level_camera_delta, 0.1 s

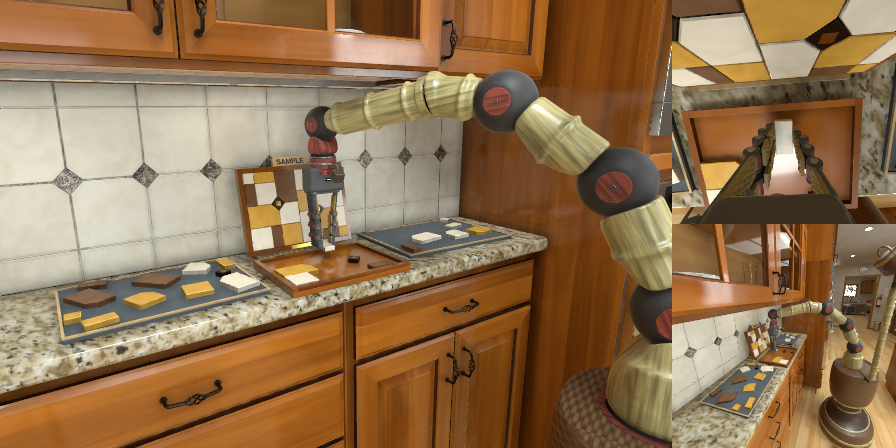R -34 291 1062, 0 100 0, 87 0 49, 26. Base. Camera 351, 0 23 97, 100 2 0

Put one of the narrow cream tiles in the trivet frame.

R492502503500496501495 B500500500
